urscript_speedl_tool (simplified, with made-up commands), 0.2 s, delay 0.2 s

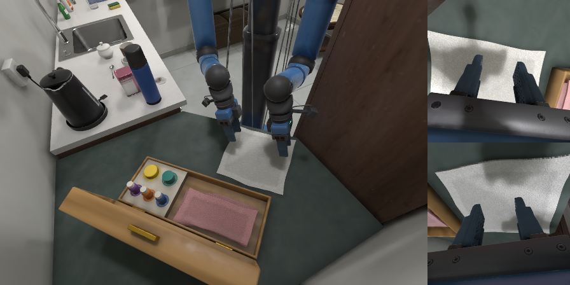R 29 579 467, 22 94 -28, 40 17 90, 48. L 200 580 392, 22 93 -28, -40 -18 -90, 47. Base. Camera 673, -7 80 60, 100 9 0

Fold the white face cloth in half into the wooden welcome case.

right: speedl(in_tool([0.000, 0.000, 0.000, 0.00, 0.00, 0.00]), a=5)
right: rq_move(118)
left: speedl(in_tool([0.000, 0.001, 0.003, 0.00, 0.00, 0.00]), a=5)
left: rq_move(114)
set_base([0.000, 0.000, 0.00])
